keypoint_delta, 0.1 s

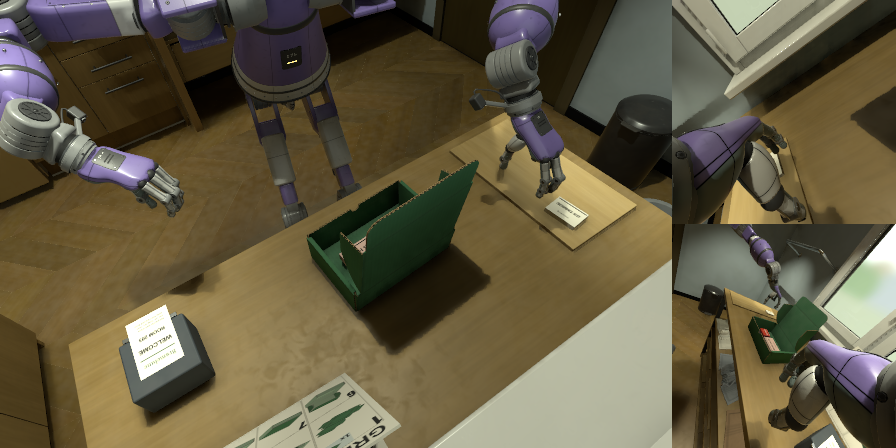R -365 524 471, 17 98 -3, 97 -18 -16, 42, tips 15 18 124, 21 75 125, 4 75 125, -12 76 121. L 326 613 559, 0 100 0, -59 0 81, 80, tips 15 1 125, 24 -94 125, 6 -94 125, -10 -40 66. Base. Camera 722, -7 79 60, 100 9 0

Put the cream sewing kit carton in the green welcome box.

R500500500496501500504499499t500500500i500500500m500500500r500500500 L551502485496500504502500497t500500500i500500500m500499500r500500500 B500500500
